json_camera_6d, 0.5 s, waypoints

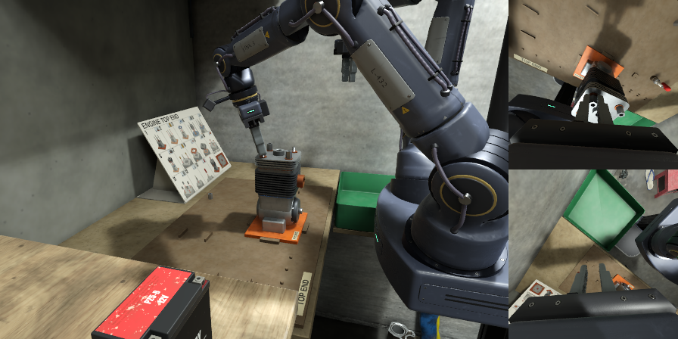R 311 -302 1072, 1 95 32, 45 28 -85, 21. L 17 -52 815, 30 89 33, -13 -30 94, 13. Base. Camera 1242, -1 -95 -31
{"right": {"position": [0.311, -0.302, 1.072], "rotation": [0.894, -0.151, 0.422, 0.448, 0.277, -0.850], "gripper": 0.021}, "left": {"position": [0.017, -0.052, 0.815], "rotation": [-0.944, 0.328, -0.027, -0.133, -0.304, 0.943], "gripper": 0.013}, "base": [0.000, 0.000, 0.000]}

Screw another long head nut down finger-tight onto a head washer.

{"right": {"position": [0.311, -0.301, 1.072], "rotation": [0.894, -0.151, 0.422, 0.448, 0.276, -0.850], "gripper": 0.021}, "left": {"position": [0.016, -0.052, 0.817], "rotation": [-0.922, 0.214, 0.322, 0.251, -0.300, 0.920], "gripper": 0.028}, "base": [0.000, 0.000, 0.000]}
